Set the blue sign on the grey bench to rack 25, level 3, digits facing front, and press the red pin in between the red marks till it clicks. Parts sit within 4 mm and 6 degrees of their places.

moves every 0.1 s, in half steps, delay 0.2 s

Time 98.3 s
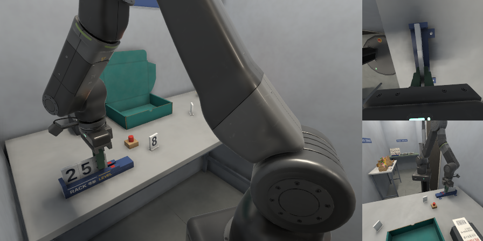C527 R444602371500600500433500574017e484467336

hold
hold
R503480499
R503450499
R503422503
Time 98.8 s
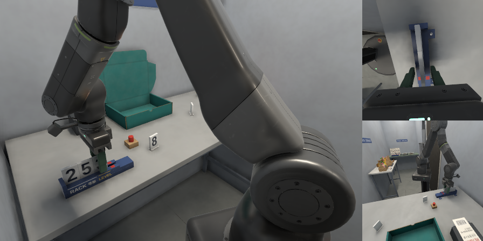C527 R444602371500600500433500574041e483467336

R506406513
R513418537
R522448569
R528478593
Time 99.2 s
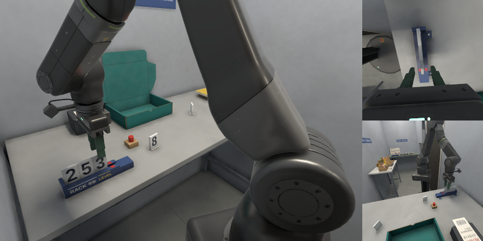C527 R444587372500600500433500574041e493459333

R530494604
R532500605
R531500602
R530510598500500500504
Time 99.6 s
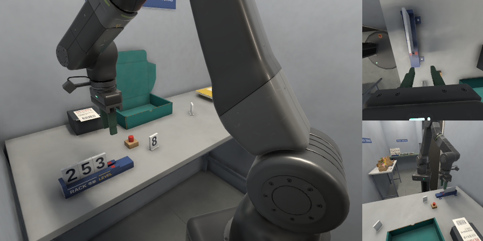C527 R450580391500600500433500574041e497459341

R527530590
R521550566
R512560530502500501500
R504548506
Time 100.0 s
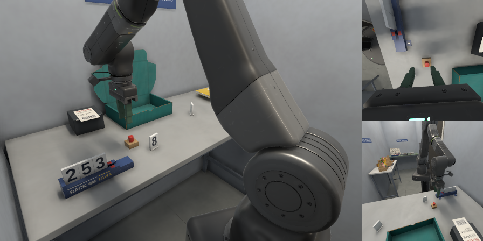C527 R456583413500600499433501574041e497466354

R503522499
hold
hold
hold
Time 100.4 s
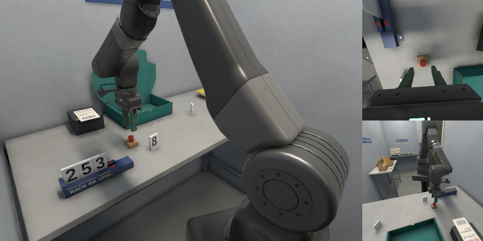C527 R457593417500600500433500574045e493471360

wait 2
R501516498
R501536498
R501546498
R503546499
R503538497
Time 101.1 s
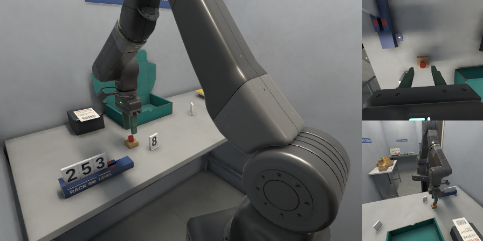C527 R457597417500600500433500574045e492473361

R503526497
R503512499
hold
hold
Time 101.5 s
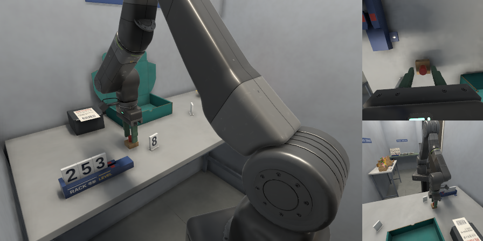C527 R457606417500600500433500574045e489477364

R503498499500500500460
R501498498500500500460
R501498498500500500460
R503498499500500500467
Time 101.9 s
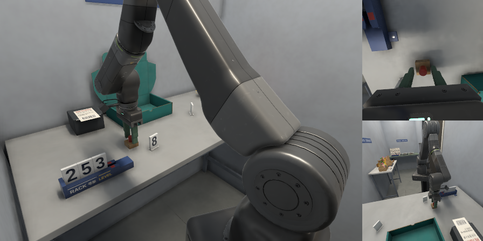C527 R457606417500600500433500574045e489478364

hold
hold
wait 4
R501464496
R502434490
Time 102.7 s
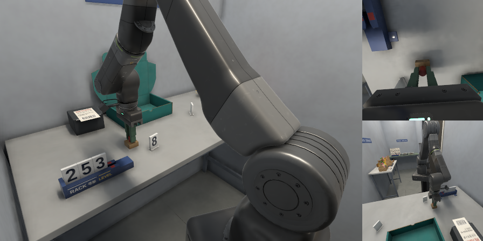C527 R457606417500600500433500574018e488478364

R501430460
R499448425
R497474402
R498498394
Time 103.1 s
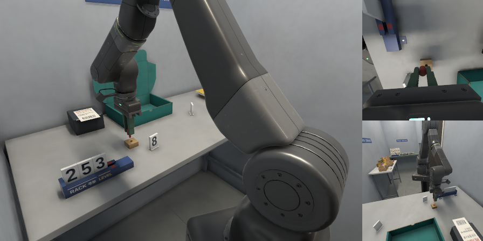C527 R457596413500600500433500574018e492471359

R493510392
R488512394
R478516414
R472520440
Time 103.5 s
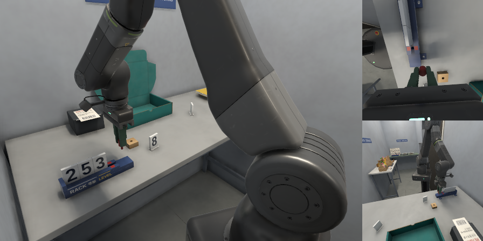C527 R455594388500600500433500574018e493463345

R482514469
R495504490
hold
R502498501
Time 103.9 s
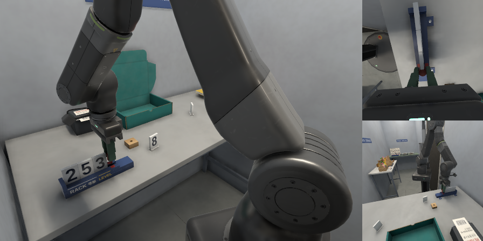C527 R451597377501600500433500574018e489464339

hold
hold
R503508499
R501516498
R500518500
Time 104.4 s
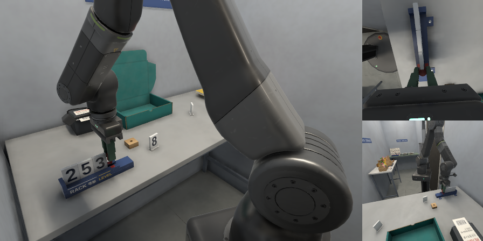C527 R450598377500600500433500574018e489464339

R500516500
R503514499
R503516499
R503518499
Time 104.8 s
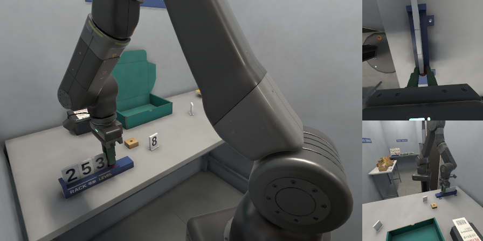C527 R450601377500600500433500574018e487466340

R503522499
hold
hold
R503504499
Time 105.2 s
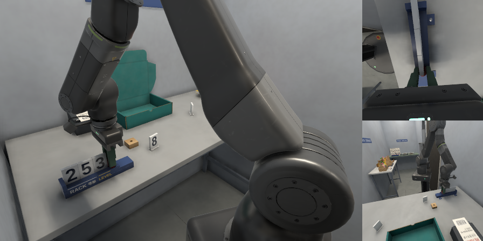C527 R450603377500600500433500574018e485467341

R503498499
R503496499
hold
hold
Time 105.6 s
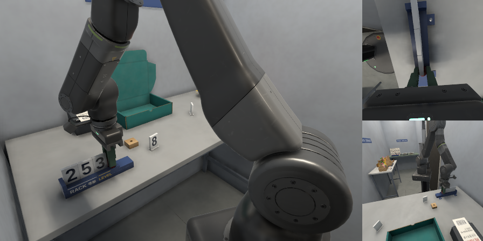C527 R450603377500600500433500574018e485467340

R503496499500500500527
hold
hold
hold
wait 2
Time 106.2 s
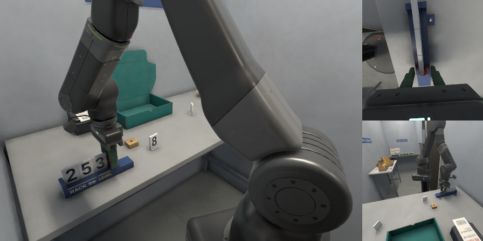C527 R450603377500600500433500574046e486466340

R503484499
R503460499
R505438493
R510424480
R517436457
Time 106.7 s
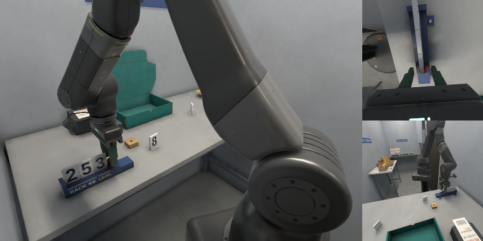C527 R450599377500600500433500574045e488464339

R525464430
R532486414
R533492410
R529494421
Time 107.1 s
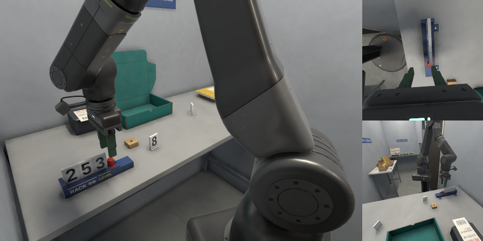C527 R453587370500600500433500574045e498456330

R525494437
R516496459
R507498481
R503500497
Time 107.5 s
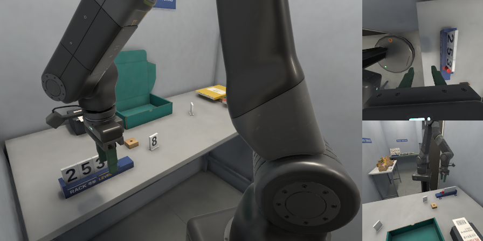C527 R459585351500600500433500574045e505451321

hold
hold
hold
hold
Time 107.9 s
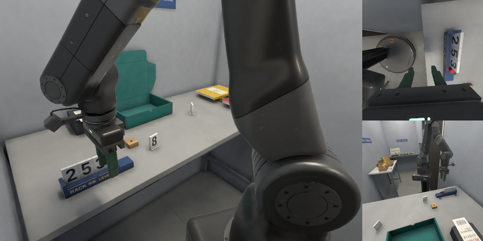C527 R460585348500600500433500574045e505451320

R502500501
hold
hold
hold
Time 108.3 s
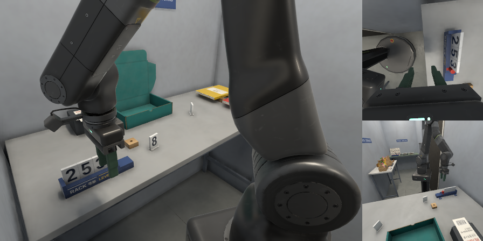C527 R460585348500600500433500574045e505451320

hold
hold
hold
hold
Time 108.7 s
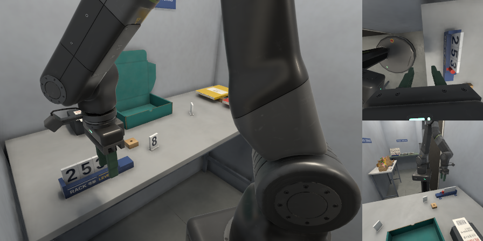C527 R460585348500600500433500574045e505451320

done
